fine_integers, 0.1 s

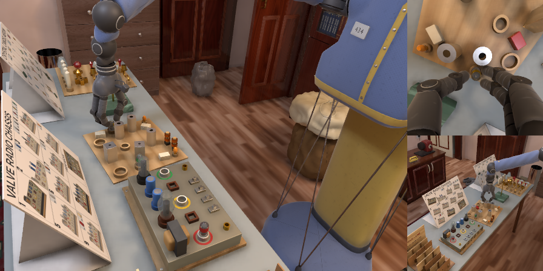R 898 -367 59, -1 0 -100, 87 50 0, 22, tips 0 -23 177, 15 22 178, -15 22 178. Base. Camera 1089 617 651, -42 -72 -55, -89 46 8
89787,-36729,5922,-15659,-27176,22,2231,0,-2308,17668,1517,2188,17806,-1517,2158,17818,0,0,0

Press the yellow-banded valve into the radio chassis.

89719,-36759,5394,-15664,-27190,9,2271,0,-2306,17673,1517,2229,17838,-1517,2144,17875,0,1,-3
